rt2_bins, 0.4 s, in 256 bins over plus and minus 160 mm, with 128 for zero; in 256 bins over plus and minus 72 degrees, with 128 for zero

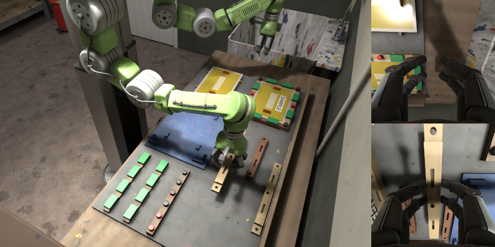R 521 -211 76, 1 0 -100, -100 -3 -1, 20, tips 18 -16 146, 18 19 146, -18 19 146, -18 -17 146. L 455 413 153, 0 0 -100, 0 100 0, 24, tips 18 20 146, 18 -20 147, -18 -20 147, -18 20 147. Base. Camera 628 -740 813, -31 62 -72, 89 45 0

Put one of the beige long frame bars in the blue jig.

0 78 180 129 127 128 127 245 128 128 128 128 128 128 128 128 128 128 128 128 128 128 128 128 128 128 206 128 128 128 128 128 128 128 128 128 128 128 128 128 128 128
